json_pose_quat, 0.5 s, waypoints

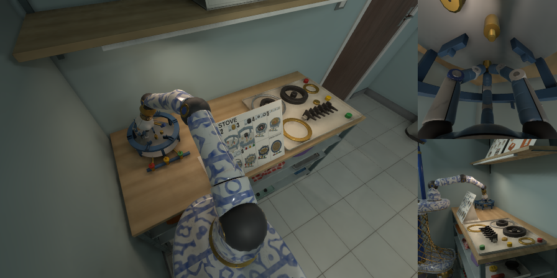R 720 159 851, 19 35 -91, -60 78 18, 8, tips 0 -12 147, 10 5 146, -10 6 146. Base. Camera 6 116 1599, 55 -28 -79, -46 -89 0
{"arm": {"position": [0.720, 0.159, 0.851], "rotation": [0.149, -0.296, 0.933, 0.143], "gripper": 0.008, "thumb": [0.000, -0.012, 0.147], "index": [0.010, 0.005, 0.146], "middle": [-0.010, 0.006, 0.146]}, "base": [0.000, 0.000, 0.000]}

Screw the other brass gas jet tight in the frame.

{"arm": {"position": [0.720, 0.160, 0.848], "rotation": [0.051, 0.235, 0.950, 0.198], "gripper": 0.010, "index": [0.012, 0.007, 0.148], "middle": [-0.011, 0.006, 0.146]}}
